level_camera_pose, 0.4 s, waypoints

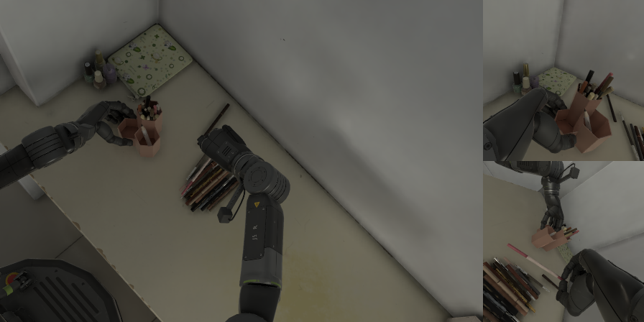R 116 1095 415, 5 91 40, -80 -21 57, 0, tips 17 37 106, 19 54 108, 6 44 70, -10 41 62, -21 40 56. L -84 1153 479, 74 67 0, 0 0 -100, 48, tips 15 -12 124, 21 -74 125, 4 -75 126, -13 -71 122, -28 -71 109. Camera 1956, 15 93 33, 99 -16 0
R529774354505591540420479557000t500500500i500500500m500500500r500500500l500500500 L479788370574567500500500400048t500500500i500500500m500500500r500500500l500500500

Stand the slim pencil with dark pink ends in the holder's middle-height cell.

R520766354505577564411474538000t500503499i500499499 L479788370574567500500500400033t500491499i500504499m500504499r500501500l500499500
